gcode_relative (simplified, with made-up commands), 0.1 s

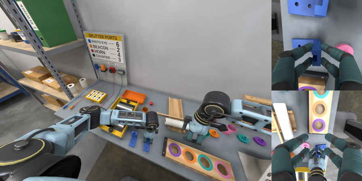R 401 -138 253, 0 0 -100, -100 -5 0, 34, tips 18 -25 131, 19 25 131, -19 25 131, -19 -25 131. L 393 44 56, 0 0 -100, 99 16 0, 12, tips 18 14 130, 19 -14 131, -19 -14 130, -19 14 130. Base. Head 22 41. Camera 132 30 700, 70 28 -66, 37 -93 0

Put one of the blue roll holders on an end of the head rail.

T1 G91 G1 X0.0 Y0.0 Z0.0 A0.0 B0.0 C0.0 S33.9
T2 G91 G1 X-0.2 Y0.0 Z11.5 A0.0 B0.0 C0.0 S0.0
